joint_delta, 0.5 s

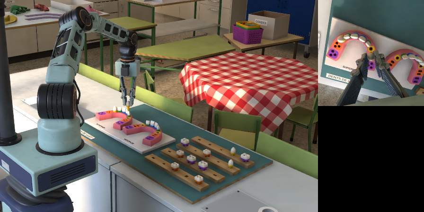R joints -49 57 -34 67 30 65 -19, 567 329 134, 1 -1 -100, 57 -82 1, 16. Torso joints 331. Base. Camera -650 -1184 882, 63 68 -37, 74 -67 2

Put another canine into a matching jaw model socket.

R506525514507506467495494
